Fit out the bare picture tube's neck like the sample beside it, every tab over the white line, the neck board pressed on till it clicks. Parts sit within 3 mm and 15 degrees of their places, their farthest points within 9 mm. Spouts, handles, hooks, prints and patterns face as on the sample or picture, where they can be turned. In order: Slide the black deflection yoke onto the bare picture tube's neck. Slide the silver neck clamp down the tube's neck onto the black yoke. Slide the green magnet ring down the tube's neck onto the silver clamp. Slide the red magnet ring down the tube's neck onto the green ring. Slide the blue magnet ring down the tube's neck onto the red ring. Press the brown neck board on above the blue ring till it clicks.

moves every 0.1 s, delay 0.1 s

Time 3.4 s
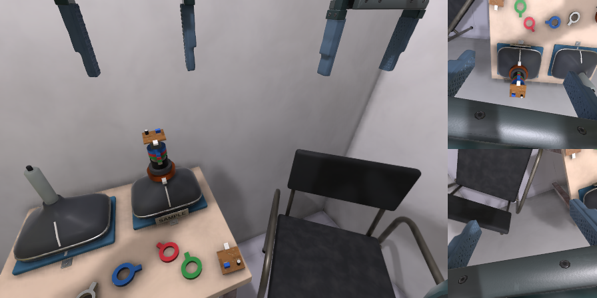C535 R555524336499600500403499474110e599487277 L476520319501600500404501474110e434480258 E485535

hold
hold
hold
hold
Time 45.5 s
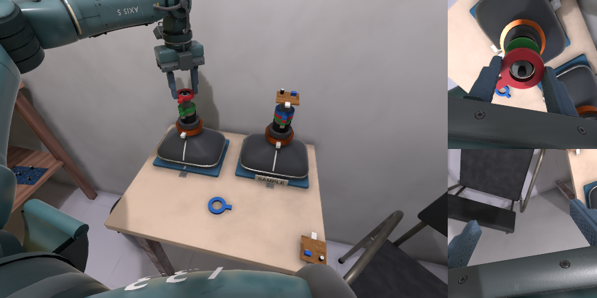C544 R611519283500600501408500539110e610483210 L474577380500600500587500550049e424523324 E523544

L500520499
L500514500
L500507500
hold
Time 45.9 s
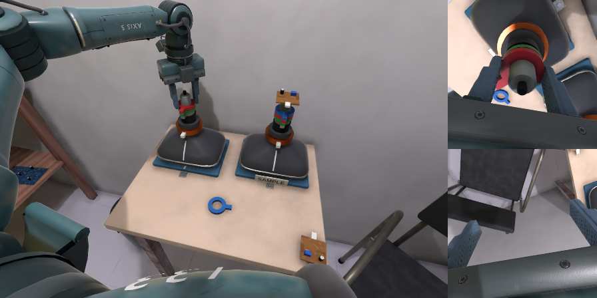C544 R611519283500600501408500539110e610483210 L473584380500600500587500550049e423526325 E523544

hold
hold
L500501500500500500524
hold
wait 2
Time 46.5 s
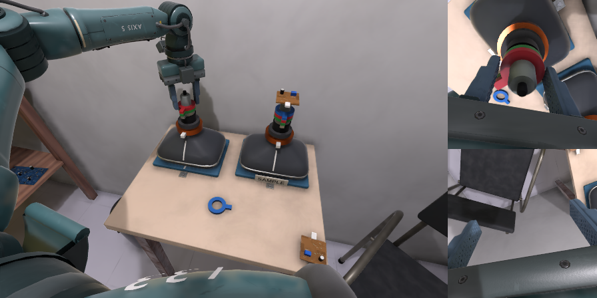C544 R611519283500600501408500539110e610483210 L474584380500600500587500550058e423527325 E523544

hold
hold
L501495497
L503486493
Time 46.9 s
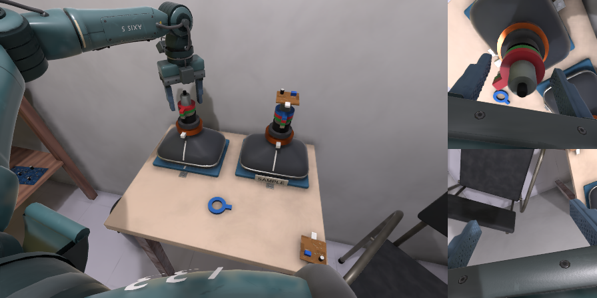C544 R611519283500600501408500539110e610483210 L473584380500600500587500550073e423527325 E523544

L508485482501499500500
L515493467500497500500
L518509458500496500500e489497494
L518524458500496500500e491502496
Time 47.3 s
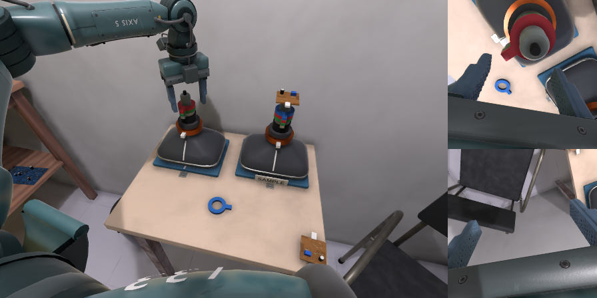C544 R611519283500600501408500539110e610483210 L478580370500600500585500552073e420524323 E523544

L516535460499495499500e494507499
L515540462499495499500
L515542464500496500500
L515543465500496500500
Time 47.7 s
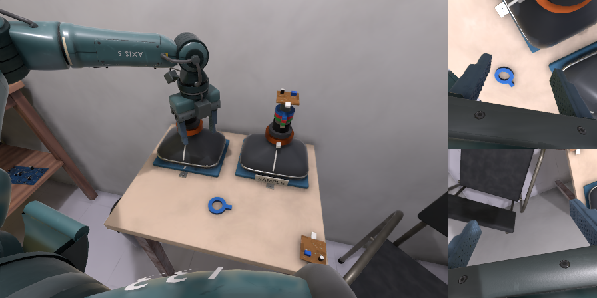C544 R611519283500600501408500539110e610483210 L485595353500600500581500558073e418526323 E523544

L515543466499496500500
L514543466499496499500
L514541466500496499500
L514539467500496500500
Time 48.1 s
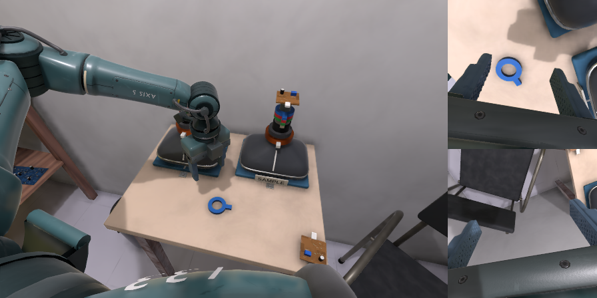C544 R611519283500600501408500539110e610483210 L492614339500600500578500563073e422533325 E523544

L512532472500496500500e518512507
L509522478500497500500
L505512487
hold
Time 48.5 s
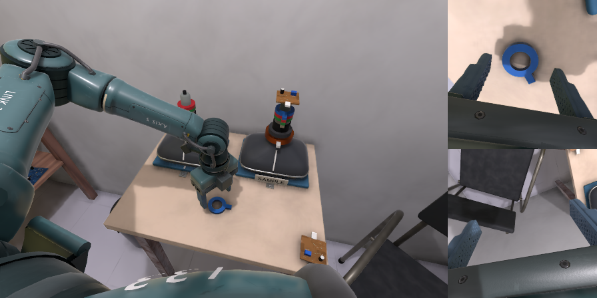C544 R611519283500600501408500539110e609483210 L496625329500600500575500567073e428538328 E523544

L500501499
hold
hold
Re502495499 L500508501
L500516501
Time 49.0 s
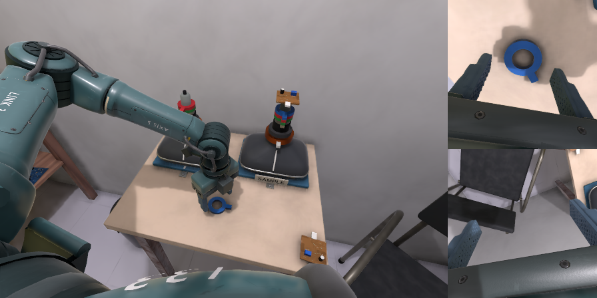C544 R611519283500600501408500539110e610484210 L497627327500600500574500567073e429539329 E523544

L500519500
L500516499
L501508500
L500503500
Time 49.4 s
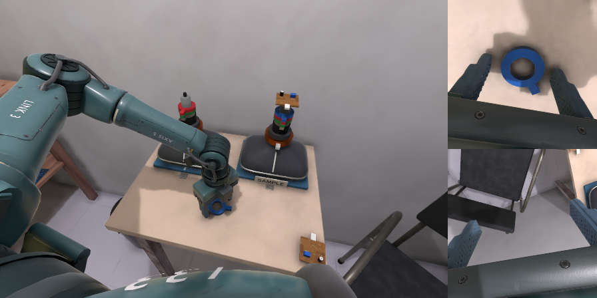C544 R611521283500600501408500539110e610484209 L497635327500600500575500567073e431544329 E523544

hold
hold
L500499500500500500460
L500499500500500500460
L500500500500500500460
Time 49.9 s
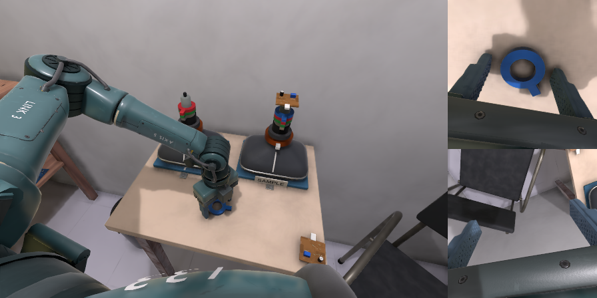C544 R611521283500600501408500539110e610484209 L497636327500600500575500567071e432544329 E523544

L500500500500500500460
L500500500500500500460
L500500500500500500490
L500498500500500500490
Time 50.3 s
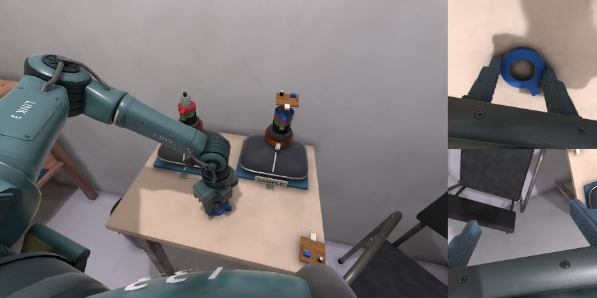C544 R611521283500600501408500539110e610484209 L497636327500600500575500567050e431544329 E523544

L500490501500501500490
L499480502500504500500
L498466505500512500500
L496456510500520500500
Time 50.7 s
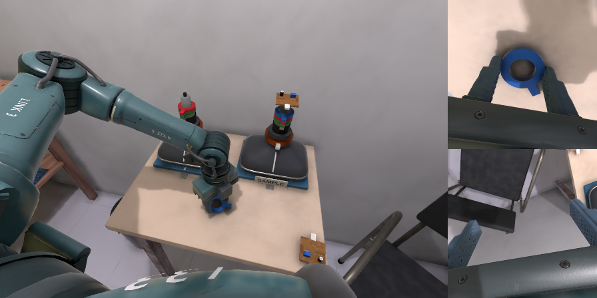C544 R611521283500600501408500539110e610484209 L497631328500600500576500565050e430542329 E523544

L494451515500525500500e484473493
L492451519499526500500e485475492
L491451523499527501500
L489453526500527501500
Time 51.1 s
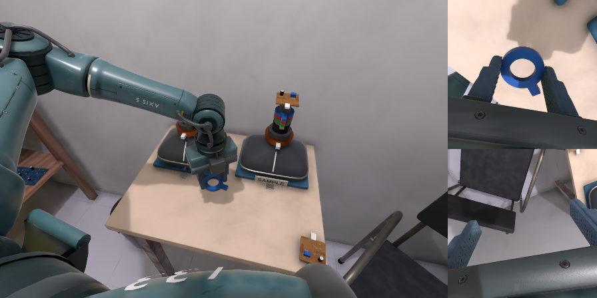C544 R611521283500600501408500539110e610484210 L495614332500600500591499541050e424531326 E523544

L488455528500527500500
L487457530500527500500
L486458532500527500500
L486460534500527500500
